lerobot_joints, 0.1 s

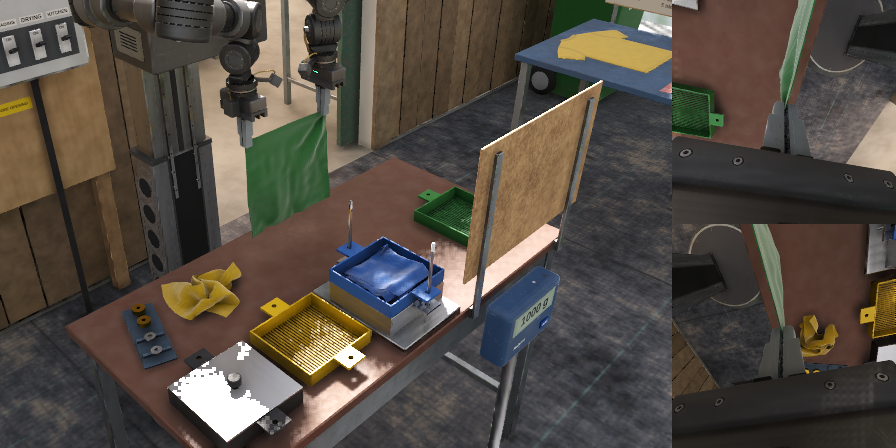R joints 100 9 -107 133 -72 -4 123, 346 -90 307, 1 0 -100, 100 -1 1, 2. L joints 104 19 -116 139 -66 -7 115, 347 163 307, 0 0 -100, -100 0 0, 2. Torso joints 927. Base. Camera 1505 -1012 1049, -57 61 -55, 72 69 1
{"right_j1.pos": 99.8, "right_j2.pos": 8.6, "right_j3.pos": -107.4, "right_j4.pos": 133.1, "right_j5.pos": -72.1, "right_j6.pos": -3.8, "right_j7.pos": 122.9, "right_grip.pos": 2, "left_j1.pos": 104.4, "left_j2.pos": 19.4, "left_j3.pos": -116.1, "left_j4.pos": 139.4, "left_j5.pos": -65.6, "left_j6.pos": -6.6, "left_j7.pos": 115.1, "left_grip.pos": 2, "t1.pos": 927.1, "forward.pos": 0.0, "left.pos": 0.0, "turn_left.pos": 0.0}

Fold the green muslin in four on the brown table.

{"right_j1.pos": 99.8, "right_j2.pos": 8.4, "right_j3.pos": -108.2, "right_j4.pos": 132.9, "right_j5.pos": -69.8, "right_j6.pos": -1.7, "right_j7.pos": 122.7, "right_grip.pos": 0, "left_j1.pos": 103.3, "left_j2.pos": 19.5, "left_j3.pos": -116.3, "left_j4.pos": 139.0, "left_j5.pos": -65.1, "left_j6.pos": -4.7, "left_j7.pos": 114.6, "left_grip.pos": 0, "t1.pos": 927.9, "forward.pos": -0.1, "left.pos": 0.0, "turn_left.pos": 0.0}
